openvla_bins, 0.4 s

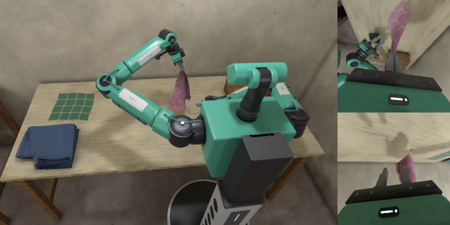R 193 -55 1394, -50 -6 87, -79 44 -42, 34. L 76 -246 1283, 39 59 71, -12 -73 67, 2. Base. Camera 1169, 3 -67 -74

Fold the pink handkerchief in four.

114 127 132 145 135 153 80 128 128 128 128 128 128 1 128 128 128
